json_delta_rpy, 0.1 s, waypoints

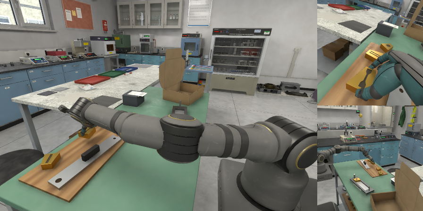R 706 -55 867, 51 -2 -86, -1 -100 1, 32, tips 11 8 104, 13 70 106, 5 36 55. Base. Camera 249 396 1224, 29 -88 -39, -95 -32 2

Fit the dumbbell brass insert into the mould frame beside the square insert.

{"arm": {"position": {"x": -0.9, "y": -0.2, "z": 13.0}, "rotation": {"roll": 0.3, "pitch": -0.2, "yaw": -0.5}, "grip": 0.22, "thumb": {"thumb_x": 3.9, "thumb_y": 22.0, "thumb_z": -3.0}, "index": {"index_x": 1.9, "index_y": -21.7, "index_z": -3.1}, "middle": {"middle_x": 0.0, "middle_y": 1.0, "middle_z": -2.8}}, "base": {"forward": 0.3, "left": 0.1, "turn_left": 0.0}}
